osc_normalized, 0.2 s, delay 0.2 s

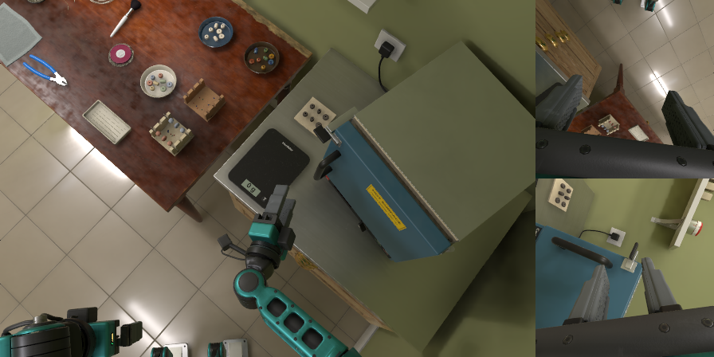R 516 -356 1220, 87 -39 -32, 44 29 85, 40. L 283 -28 1337, 0 0 -100, 0 100 0, 94. Camera 340 -304 2085, 25 -2 -97, -8 -100 0

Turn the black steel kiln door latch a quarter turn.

[0.220, -0.103, -0.058, 0.103, -0.290, -0.291, 0.16, 0.000, 0.000, 0.000, 0.000, 0.000, 0.000, -1.00]
